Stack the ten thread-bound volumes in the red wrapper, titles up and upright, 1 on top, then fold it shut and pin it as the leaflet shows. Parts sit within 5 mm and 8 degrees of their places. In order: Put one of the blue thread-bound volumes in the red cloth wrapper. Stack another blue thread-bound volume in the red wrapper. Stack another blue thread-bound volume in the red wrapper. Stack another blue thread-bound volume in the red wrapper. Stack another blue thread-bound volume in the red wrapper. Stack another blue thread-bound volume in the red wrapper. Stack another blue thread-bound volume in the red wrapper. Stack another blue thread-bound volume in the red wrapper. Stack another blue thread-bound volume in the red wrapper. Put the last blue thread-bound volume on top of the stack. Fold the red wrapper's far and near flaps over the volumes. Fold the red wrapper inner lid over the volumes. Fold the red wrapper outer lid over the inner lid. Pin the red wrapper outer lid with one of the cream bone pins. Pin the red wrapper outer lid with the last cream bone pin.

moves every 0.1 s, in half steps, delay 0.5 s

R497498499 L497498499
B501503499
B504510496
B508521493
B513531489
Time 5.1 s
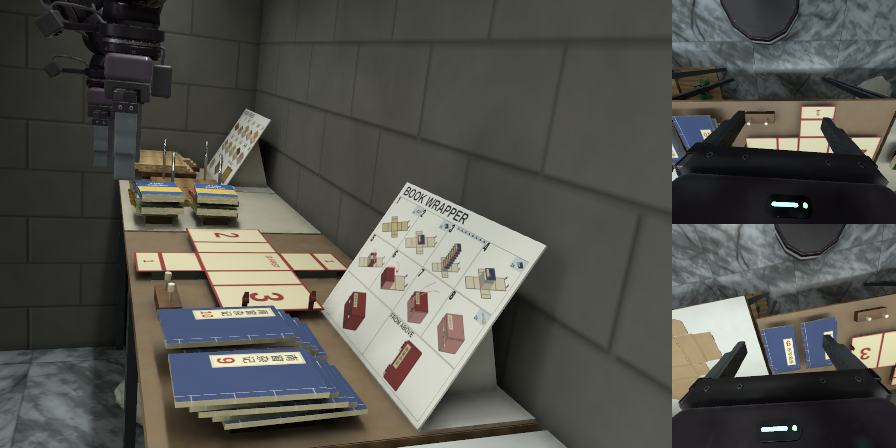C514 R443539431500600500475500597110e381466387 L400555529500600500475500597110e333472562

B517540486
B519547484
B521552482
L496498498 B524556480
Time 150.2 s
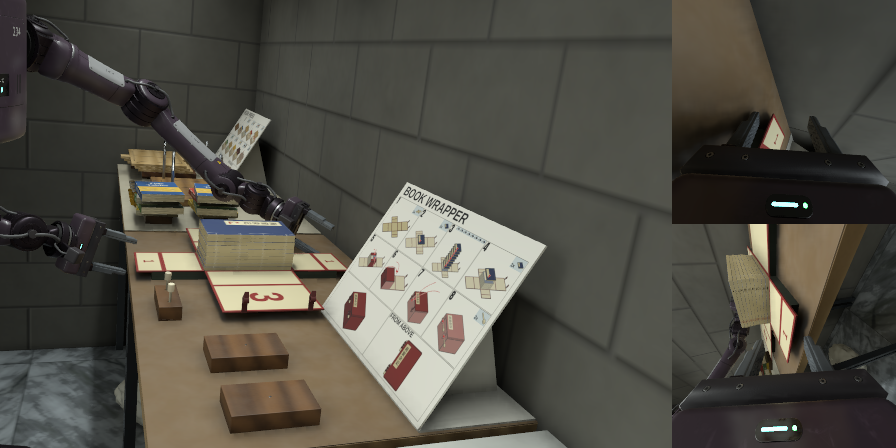C514 R405608557567534566476594476057e335572440 L506607621588534468532406489070e384536639

R505442504 L500454496e503466517
R507432503502500499500 L493440497
R515432505 L489434493
R526432507 L479434489
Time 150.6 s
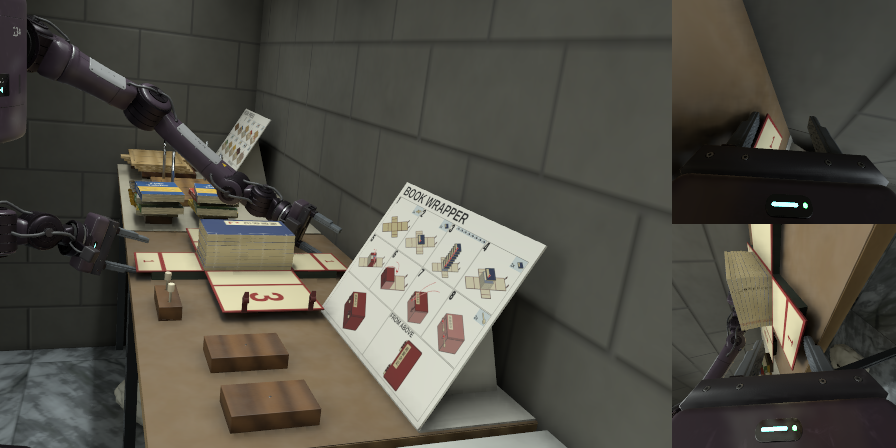C514 R410609562566535566476594475057e338575444 L511607617588534468532406488070e387538634

R535434511 L470434486
R542440514 L461436482
R550446516 L454442479
R557454519 L445450476e458462535
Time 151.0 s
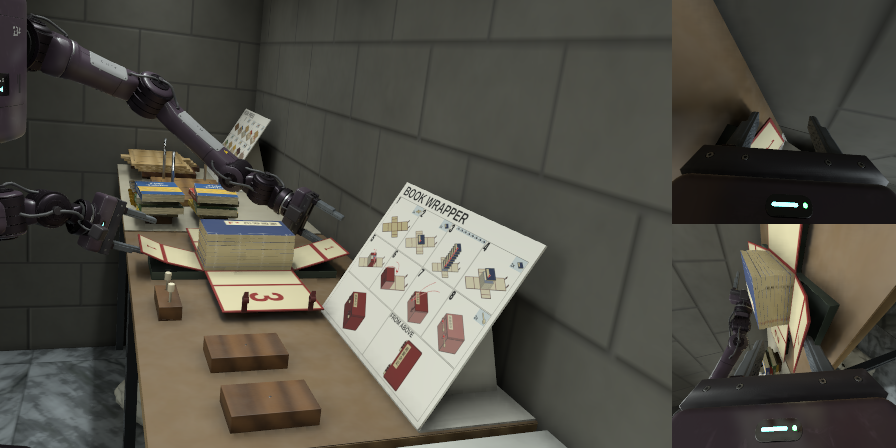C514 R413597564566534567476594476057e340575445 L511597616589534468532406488070e387531638

R560464521 L439458474
R563474522 L435468472
R560484521 L435478472
R551494518 L447488476
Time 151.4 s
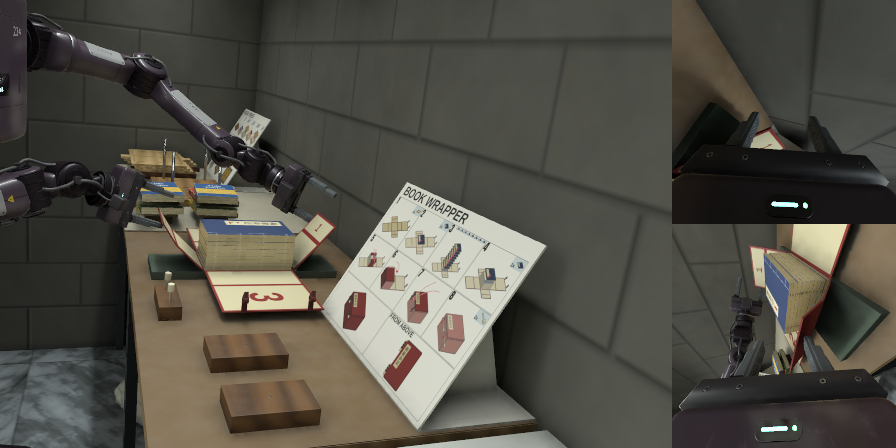C514 R422583567566534567476594476057e346577449 L503584613589534469532406488070e380520648

R538500512 L463498483
R529506508 L470506486
R523510507 L473512486
R518516506 L475518487
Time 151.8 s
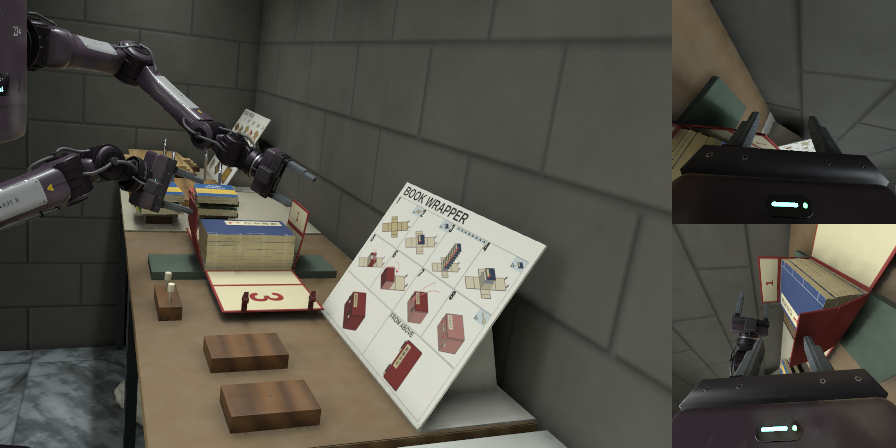C514 R436576572567534566476594476057e356578457 L490576608589534469532406488070e370513657

R514520503 L479522489
R511524503 L485520495
R506520501 L491512496
R499498498 L494494501
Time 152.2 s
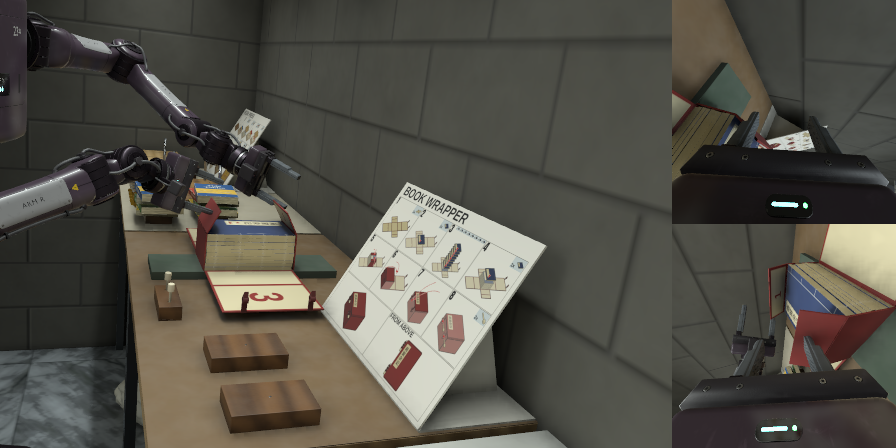C514 R445577575566534567476594476057e362578462 L482576605589534468532406488070e364513660

R493478497 L493476504
R492478495 L495476503e495488503
L497488499e506490499
Le508496497
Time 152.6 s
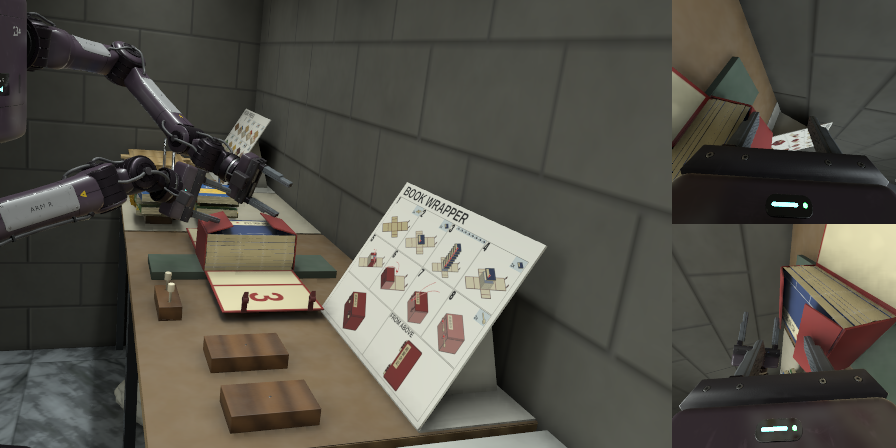C514 R448582577566534567476594476057e364578464 L478580604588534468532406488070e363515660

hold
L499498498
hold
hold
